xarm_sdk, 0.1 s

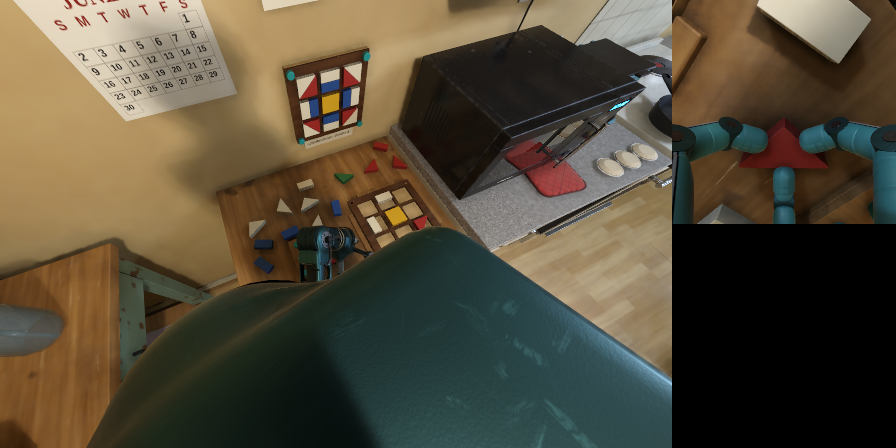R 250 -240 11, 0 0 -100, 19 98 0, 30, tips 0 -24 136, 20 12 136, -20 12 136. Base. Head -46 62. Camera 74 -46 742, 32 -33 -89, -72 -69 0
arm.set_servo_cartesian([249.5, -240.0, 10.8, -179.8, 0.1, 168.9])
arm.set_gripper_position(174)
arm.move_thumb(0.0, -23.7, 136.1)
arm.move_index(20.0, 11.6, 136.4)
arm.move_middle(-20.3, 11.7, 136.0)
base.move(0.0, 0.0, 0.0)
head.move(-46.2, 62.4)

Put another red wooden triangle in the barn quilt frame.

arm.set_servo_cartesian([249.9, -239.6, 14.7, -179.8, 0.1, 168.9])
arm.set_gripper_position(89)
arm.move_thumb(0.0, -13.6, 129.7)
arm.move_index(5.1, 2.6, 125.6)
arm.move_middle(-5.9, 3.1, 125.9)
